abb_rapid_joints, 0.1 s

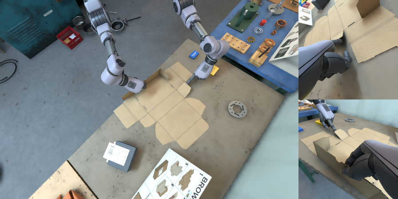R joints 43 -11 51 35 -81 -33, 602 -16 61, -35 32 -88, 68 73 0, 0, tips 17 41 125, 21 54 125, 5 49 125, -12 43 55, -28 40 50. L joints 42 13 48 35 -78 -66, 612 342 11, -9 13 -99, -57 80 16, 0, tips 33 -78 95, 31 -146 94, 5 -40 64, -11 -38 59, -27 -35 56. Torso joints 482. Base. Camera 994 -25 802, -35 3 -93, 22 97 -5
T_ROB_R: MoveAbsJ [43.0,-10.7,50.5,35.4,-80.6,-32.7], vmax, fine, tool0;
T_ROB_R: g_MoveTo 0.0;
T_ROB_R: Set_thumb [17.4,40.9,124.6];
T_ROB_R: Set_index [21.1,54.2,124.9];
T_ROB_R: Set_middle [5.0,49.5,124.6];
T_ROB_R: Set_ring [-11.8,42.9,55.3];
T_ROB_R: Set_little [-27.8,40.2,50.3];
T_ROB_L: MoveAbsJ [42.0,13.1,47.7,34.9,-78.3,-65.8], vmax, fine, tool0;
T_ROB_L: g_MoveTo 0.0;
T_ROB_L: Set_thumb [33.0,-78.2,94.8];
T_ROB_L: Set_index [30.6,-145.5,94.4];
T_ROB_L: Set_middle [5.0,-40.1,64.1];
T_ROB_L: Set_ring [-11.2,-37.7,58.6];
T_ROB_L: Set_little [-26.6,-35.1,55.7];
Set_torso [481.8];
Set_base [0.0,0.0,0.0];

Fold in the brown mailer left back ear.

T_ROB_R: MoveAbsJ [42.4,-10.8,50.1,34.8,-79.7,-32.8], vmax, fine, tool0;
T_ROB_R: Set_thumb [20.9,80.6,101.6];
T_ROB_R: Set_index [19.0,34.9,115.4];
T_ROB_R: Set_middle [5.0,32.1,113.3];
T_ROB_R: Set_ring [-11.6,42.5,55.7];
T_ROB_R: Set_little [-27.6,40.3,50.3];
T_ROB_L: MoveAbsJ [43.4,12.8,46.4,34.5,-78.4,-65.7], vmax, fine, tool0;
T_ROB_L: g_MoveTo 0.8;
T_ROB_L: Set_index [31.6,-149.6,87.8];
T_ROB_L: Set_middle [5.0,-40.1,64.7];
T_ROB_L: Set_ring [-11.1,-37.7,58.5];
T_ROB_L: Set_little [-26.5,-35.1,56.3];
Set_base [0.0,-0.1,0.0];
